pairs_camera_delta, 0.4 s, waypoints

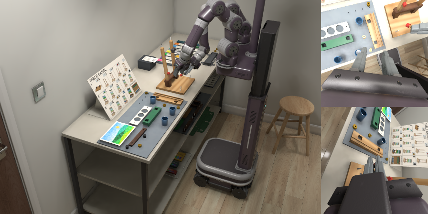R 173 -240 2408, -62 76 -20, -66 -64 -39, 8. L 112 -214 2159, -21 53 82, 79 -40 46, 40. Base. Camera 2112, 0 -83 -56

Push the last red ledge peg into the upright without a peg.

R: position x=+13 y=-29 z=+24 rotation rx=+7.6 ry=-23.9 rz=+3.3 grip=-8 | L: position x=+0 y=+0 z=+0 | base forward=+0 left=+0 turn_left=+0.0
